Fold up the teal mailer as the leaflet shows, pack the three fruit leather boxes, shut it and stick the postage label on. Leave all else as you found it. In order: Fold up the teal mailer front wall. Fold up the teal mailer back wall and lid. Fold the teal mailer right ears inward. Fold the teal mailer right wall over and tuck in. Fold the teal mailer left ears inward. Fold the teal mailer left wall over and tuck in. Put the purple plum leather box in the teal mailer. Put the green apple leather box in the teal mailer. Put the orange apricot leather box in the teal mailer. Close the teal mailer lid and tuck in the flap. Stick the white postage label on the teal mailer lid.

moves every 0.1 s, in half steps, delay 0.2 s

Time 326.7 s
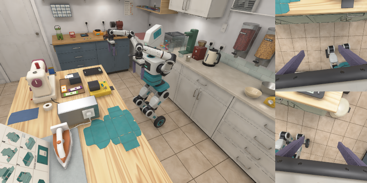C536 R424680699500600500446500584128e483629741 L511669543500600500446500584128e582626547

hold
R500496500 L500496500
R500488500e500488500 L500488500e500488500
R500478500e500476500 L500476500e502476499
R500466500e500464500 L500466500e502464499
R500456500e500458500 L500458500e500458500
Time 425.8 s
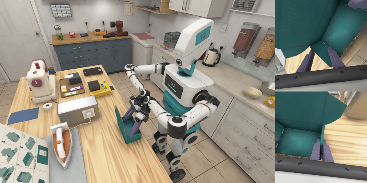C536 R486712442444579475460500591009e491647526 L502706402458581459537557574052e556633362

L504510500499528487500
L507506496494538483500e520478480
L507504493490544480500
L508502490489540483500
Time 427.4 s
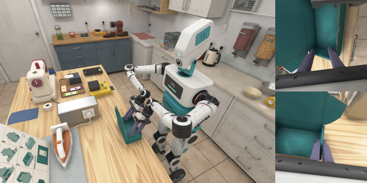C536 R486712442444579475459500591009e491647525 L504707401454582466571557542051e560628358

hold
hold
L504514495505496492500
L502496496509494492500
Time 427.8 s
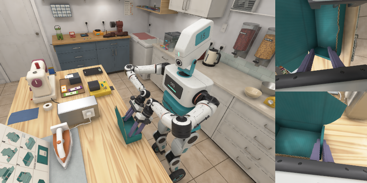C536 R486712442444579475459500591009e491647525 L504707401454582465571558541051e560628358

L496466505520494494500
L490440514532496498500
L478430528537508495500e546474464
L467436533535518492500
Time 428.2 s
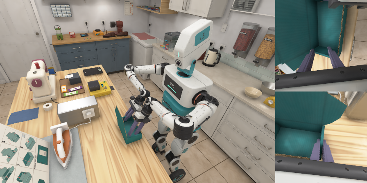C536 R486712442444579474459500591009e491647526 L503702402457586472571551548050e562627356

L451458517527516487500
L442484492519510481500
L444506479514508477500
L451518479511506476500
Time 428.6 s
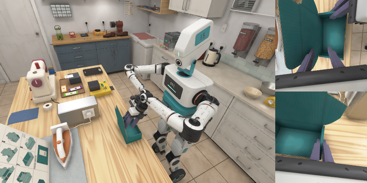C536 R486712442444579474459500591009e491647526 L495691406463593496579533551050e569623351

L462524482509502480500
L472526487506502484500
L486520493503502491500
L499508498499500498500
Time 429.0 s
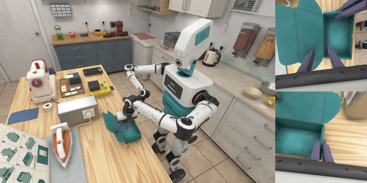C536 R486711442444579475460500592009e491647526 L486694402479598506585515550050e562627355

L516494506495498508500
R502500499 L533480507496498512495
R503490498 L556460488510502512500e567484445
R503478498 L569446460528506510500
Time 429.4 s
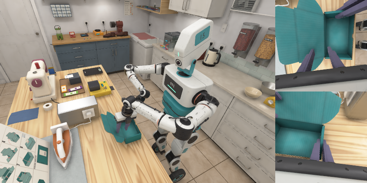C536 R486712442444579475460500592009e491647526 L487693403478597506585516550050e562628356

R501468497 L572440435545510504500
R502472499 L561446421554512496500
R500484500 L523464428552510488500
L487484447546506482500
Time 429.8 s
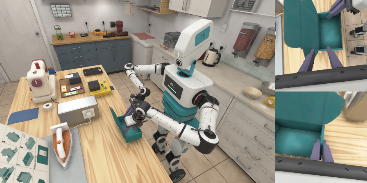C536 R486707442444579475459500591009e491645526 L500681393474592530587509549045e582629342

L469494456544504479500
L466494458542502480500
L468494461537500483500
L474496471526500488500
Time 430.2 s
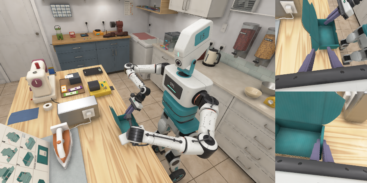C536 R486706442444579475459500591009e491644526 L498677381487577562588480543045e583636340

L486500485512500492500
hold
hold
hold
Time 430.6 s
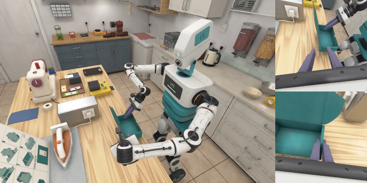C536 R486706442444579475459500591009e491644526 L493676376493566575586467538045e570639348

hold
hold
B500500502
B500500507
B500500514
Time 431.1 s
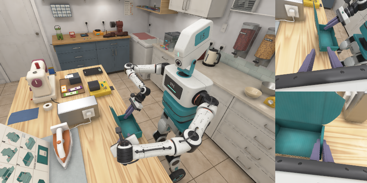C536 R486706442444579475459500591009e491644526 L493676376493567574586467538045e570639348

B500500520
R501500497 L502500499 B500500526
B500500532
B500500537
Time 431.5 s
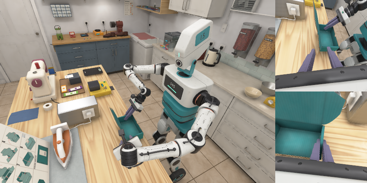C536 R487706438445579473455500589009e489644522 L497676372490567574585467542045e575639347

B500500542
L502500499 B500500548
B500500553
B500500557
